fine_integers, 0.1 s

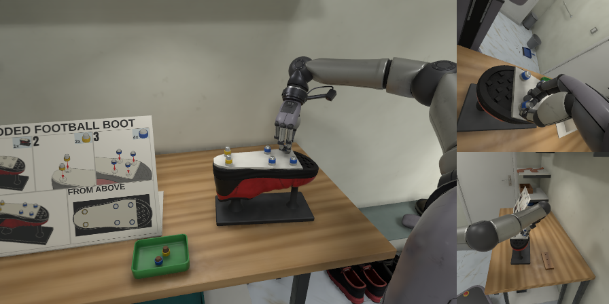R 463 -262 183, 0 0 -100, -27 96 0, 10, tips 12 28 104, 20 50 105, 5 52 105, -8 34 51. Base. Camera 101 304 510, 64 -61 -47, -70 -72 0
46297,-26189,18315,4252,-31084,26,1012,1225,2848,10417,1964,5038,10495,506,5203,10452,-812,3387,5078,0,0,0

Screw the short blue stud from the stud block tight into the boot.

46270,-26124,18433,-3800,-31175,-5,0,1421,3806,10115,1872,4532,10400,496,4696,10269,-813,3387,4946,4,5,4
